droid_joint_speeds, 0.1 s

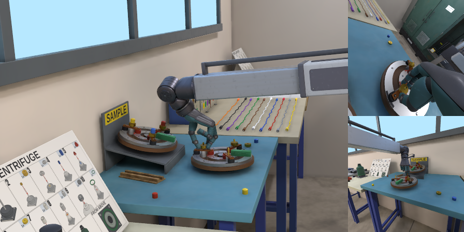R joints 9 84 304 -23 -114 140, 729 -186 923, 1 0 -100, -89 -46 -1, 17, tips 14 32 121, 24 64 122, 6 62 122, -8 29 64, -17 31 57. Torso joints 700. Base. Camera 369 1379 1369, 28 -94 -21, -96 -27 -4

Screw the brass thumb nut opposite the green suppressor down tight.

[-0.04, 0.00, -0.032, -0.17, 0.15, -0.36, 0.81, 0.000, 0.000, 0.000, 0.000, 0.000, 0.000, 0.000, 0.000, 0.000, 0.000, 0.000, 0.000, 0.011, 0.000, 0.009, 0.000, 0.000, 0.000, 0.00]
